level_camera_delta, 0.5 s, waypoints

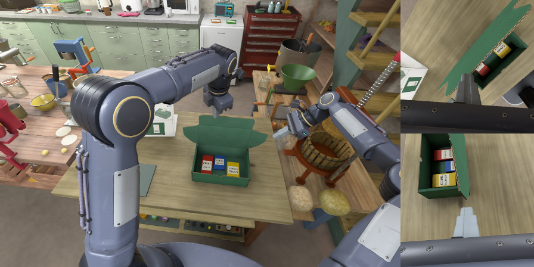R 322 553 507, -58 81 8, 13 0 99, 0. L 58 428 503, 2 98 18, 47 15 -87, 0. Base. Head 11 47. Camera 741, 0 73 69, 100 0 0

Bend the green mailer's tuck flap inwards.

R500501501500500500500 L497556475499500501500 B500500500
